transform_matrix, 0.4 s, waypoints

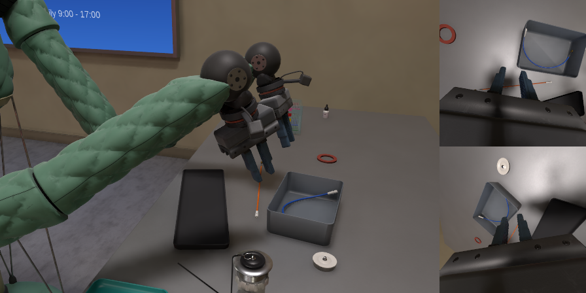R 895 24 981, 31 22 -93, -61 -71 -37, 20. L 898 267 956, 38 -3 -93, -8 -100 0, 30. Camera 1048 -638 1323, -32 86 -40, 94 35 1
right matrix: 0.733 -0.607 0.308 0.895 -0.675 -0.705 0.216 0.024 0.086 -0.367 -0.926 0.981; gripper: 0.020
left matrix: 0.923 -0.082 0.377 0.898 -0.074 -0.997 -0.034 0.267 0.378 0.004 -0.926 0.956; gripper: 0.030

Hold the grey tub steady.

right matrix: 0.623 -0.752 0.216 0.925 -0.782 -0.599 0.173 0.070 -0.001 -0.277 -0.961 0.931
left matrix: 0.938 -0.044 0.345 0.924 -0.041 -0.999 -0.015 0.244 0.345 0.000 -0.939 0.925; gripper: 0.027
